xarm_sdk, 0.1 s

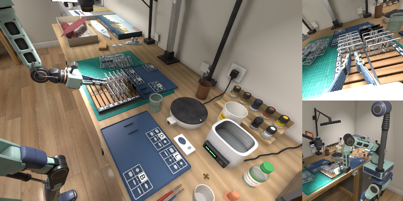R 480 271 833, 88 0 -47, 1 -100 0, 14. Base. Camera 334 -426 1338, 42 60 -68, 85 -52 6
arm.set_servo_cartesian([480.5, 271.1, 832.6, 179.6, -62.2, 0.7])
arm.set_gripper_position(86)
base.move(0.0, 0.0, 0.0)

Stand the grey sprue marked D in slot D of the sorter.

arm.set_servo_cartesian([474.6, 270.2, 852.6, 180.5, -58.6, -0.1])
